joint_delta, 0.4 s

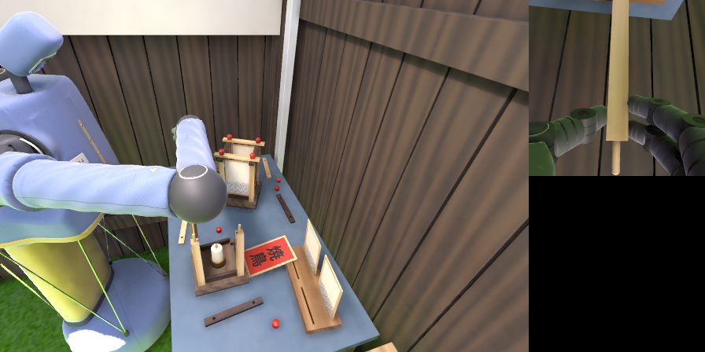R joints 98 17 -97 128 -22 1 3, 407 339 1029, -29 82 -50, -94 -33 0, 16, tips 0 -20 176, 15 19 178, -15 20 177. Torso joints 591. Base. Camera 735 -776 1626, 4 80 -60, 100 -1 5

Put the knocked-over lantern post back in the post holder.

R498500499500500498498485t500516493i500487495m500489496
